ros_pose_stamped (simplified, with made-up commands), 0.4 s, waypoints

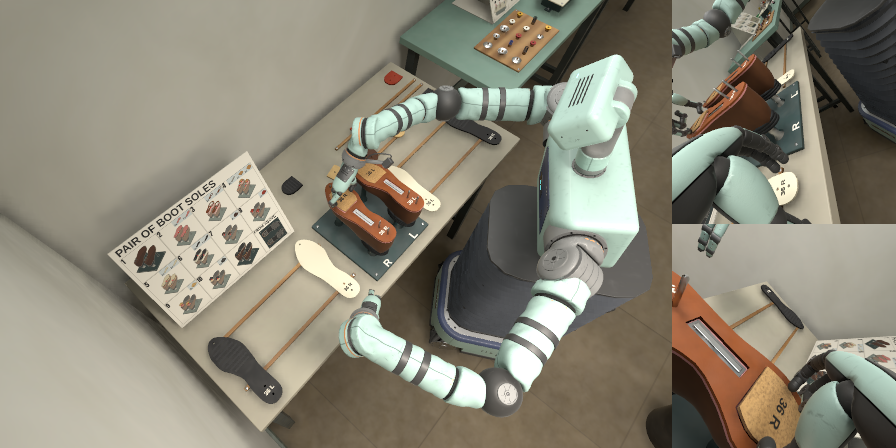R 632 82 175, 0 -2 -100, 50 87 -1, 33, tips 12 8 93, 13 70 93, 6 38 53. L 499 377 135, 0 0 -100, 0 100 0, 63, tips 13 -1 105, 18 -77 105, 3 -77 105. Base. Camera 513 680 1158, 11 -46 -88, -98 -22 -1
right_pose: {position: {x: 0.6322, y: 0.0822, z: 0.1748}, orientation: {x: 0.259, y: 0.966, z: -0.008, w: 0.004}}
right_gripper: {position: 0.0332}
right_thumb: {thumb_x: 0.0124, thumb_y: 0.0081, thumb_z: 0.0926}
right_index: {index_x: 0.0126, index_y: 0.0700, index_z: 0.0927}
right_middle: {middle_x: 0.0056, middle_y: 0.0377, middle_z: 0.0532}
left_pose: {position: {x: 0.4993, y: 0.3766, z: 0.1349}, orientation: {x: 0.002, y: 1.000, z: 0.001, w: 0.001}}
left_gripper: {position: 0.0632}
left_thumb: {thumb_x: 0.0125, thumb_y: -0.0014, thumb_z: 0.1045}
left_index: {index_x: 0.0179, index_y: -0.0772, index_z: 0.1053}
left_middle: {middle_x: 0.0034, middle_y: -0.0772, middle_z: 0.1054}
base: {forward: 0.0000, left: 0.0000, turn_left: 0.000}

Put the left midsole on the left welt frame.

right_pose: {position: {x: 0.6316, y: 0.0823, z: 0.1802}, orientation: {x: 0.259, y: 0.966, z: -0.007, w: 0.004}}
right_gripper: {position: 0.0434}
right_thumb: {thumb_x: 0.0127, thumb_y: 0.0003, thumb_z: 0.1013}
right_index: {index_x: 0.0135, index_y: 0.0764, index_z: 0.1008}
right_middle: {middle_x: 0.0056, middle_y: 0.0367, middle_z: 0.0593}
left_pose: {position: {x: 0.4993, y: 0.3767, z: 0.1348}, orientation: {x: 0.002, y: 1.000, z: 0.001, w: 0.001}}
left_gripper: {position: 0.0634}
left_thumb: {thumb_x: 0.0126, thumb_y: -0.0009, thumb_z: 0.1045}
left_index: {index_x: 0.0179, index_y: -0.0774, index_z: 0.1053}
left_middle: {middle_x: 0.0034, middle_y: -0.0770, middle_z: 0.1054}
base: {forward: 0.0000, left: -0.0001, turn_left: 0.000}
